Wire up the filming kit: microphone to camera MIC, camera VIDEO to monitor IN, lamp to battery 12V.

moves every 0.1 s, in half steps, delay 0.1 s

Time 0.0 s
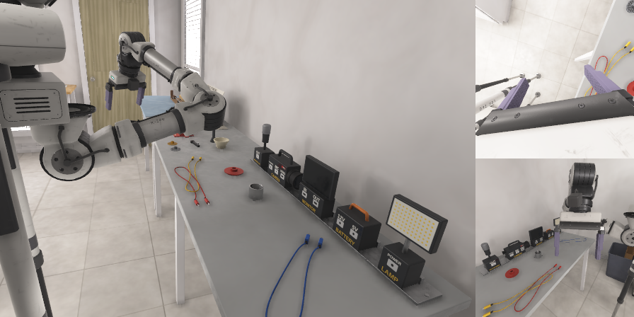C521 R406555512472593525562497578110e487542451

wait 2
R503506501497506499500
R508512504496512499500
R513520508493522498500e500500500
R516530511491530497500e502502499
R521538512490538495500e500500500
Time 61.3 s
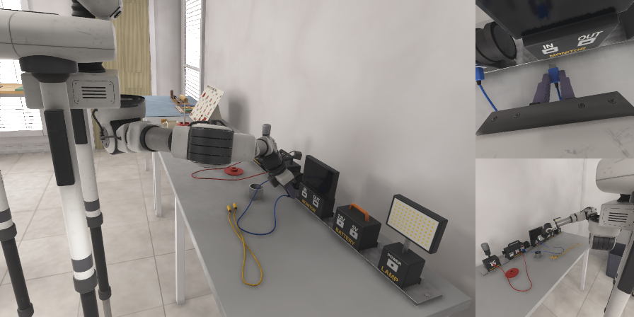C521 R564623487553582520536500407019e493550398

hold
R500500500
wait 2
R509498503501502497500
R516496505502504493500
R521496506502504493500
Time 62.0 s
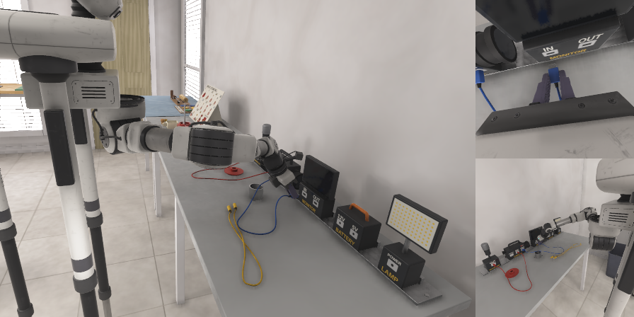C521 R565623487554582521535501406019e494551399

R518498504502502493500
R511498503503502495500
hold
hold
R500500500
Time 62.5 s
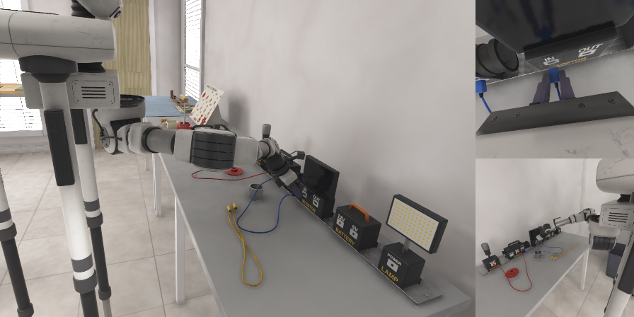C521 R568622488558579521533500406019e495552399

hold
R505500503
R517500507499500498500
R525502511
R527502512501500497500
R534502512503500495500
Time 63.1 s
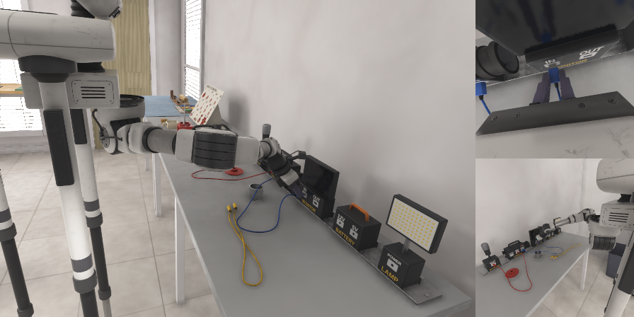C521 R569623489557580520533500406019e496553401

hold
R528502509502500493500
R519502506501500496500
R514502504
hold
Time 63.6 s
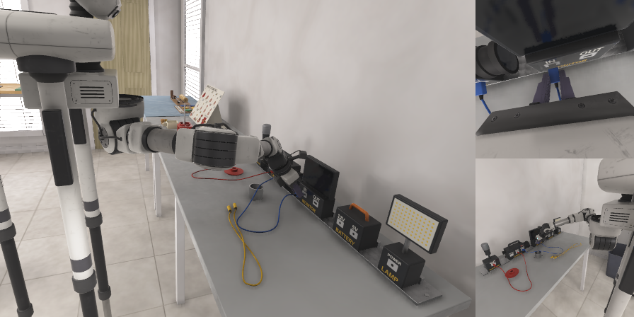C521 R569623489556580520534500406019e496552401

R515502506503500497500
hold
hold
R503500501
R489500497
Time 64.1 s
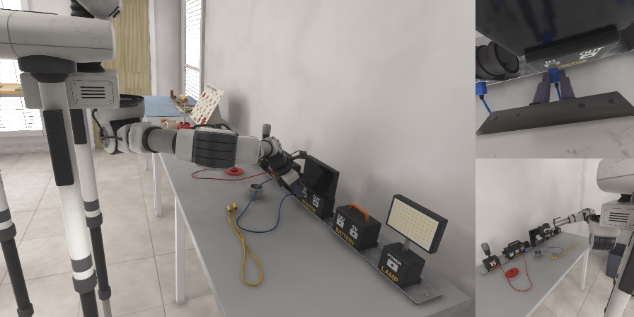C521 R569623489556580520534500406019e496552401

R478502492
R473500488e487490487
R480500492e490490491
hold
hold
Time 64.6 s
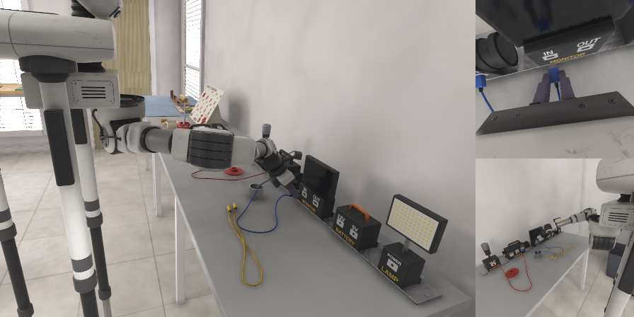C521 R565623487558579521534500406019e493552398

hold
hold
R507500502497500503500
R514500504496498508500
R517500507496498508500
R515500506498500507500
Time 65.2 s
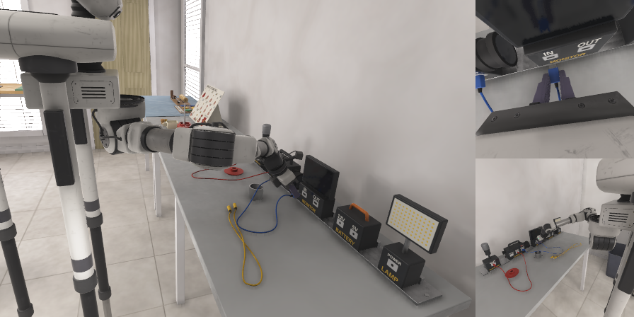C521 R566623488555581520534500406019e494551399

R508500504
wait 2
R500500500
hold
R504500501
R512500504501498497500
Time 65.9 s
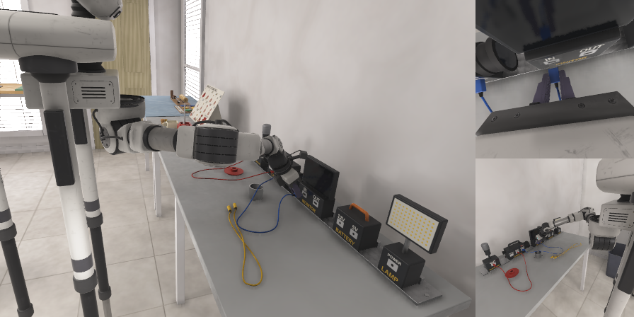C521 R568623488553583519534500406019e496550401

R519502506
R521502506
R522500508501500497500
R527500510
R528502509
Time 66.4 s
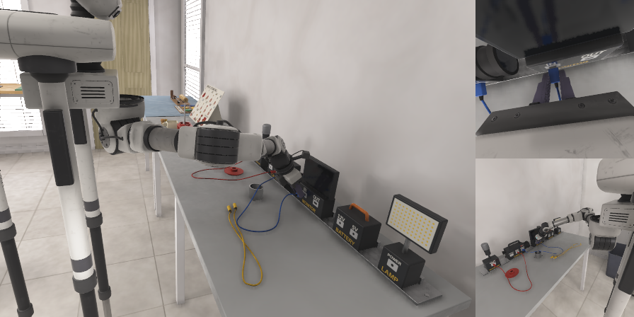C521 R571623489553583520535500406019e497551403

R522500508503500495500
R514500504501500496500
R504500501499500498500
R497500499500500500500
R497500499
